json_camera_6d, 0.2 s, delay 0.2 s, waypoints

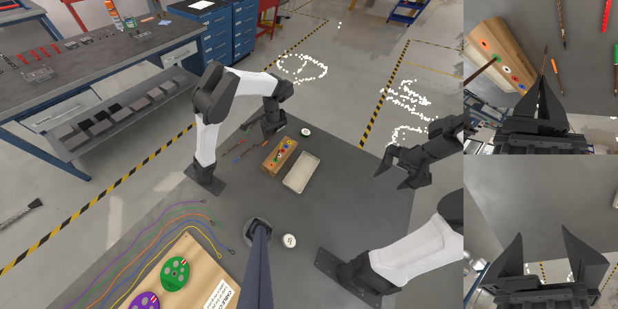R 560 95 554, -5 54 84, -80 -53 29, 75. L 156 -77 711, 29 64 71, -21 -68 70, 5. Camera 632, 0 -54 -84
{"right": {"position": [0.560, 0.095, 0.554], "rotation": [-0.599, 0.656, -0.459, -0.799, -0.525, 0.292], "gripper": 0.075}, "left": {"position": [0.156, -0.077, 0.711], "rotation": [-0.935, 0.348, 0.064, -0.207, -0.683, 0.701], "gripper": 0.005}}

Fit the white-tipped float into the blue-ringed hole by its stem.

{"right": {"position": [0.560, 0.095, 0.554], "rotation": [-0.599, 0.656, -0.460, -0.799, -0.525, 0.292], "gripper": 0.075}, "left": {"position": [0.188, -0.084, 0.687], "rotation": [-0.884, 0.327, 0.335, -0.005, -0.722, 0.692], "gripper": 0.000}}
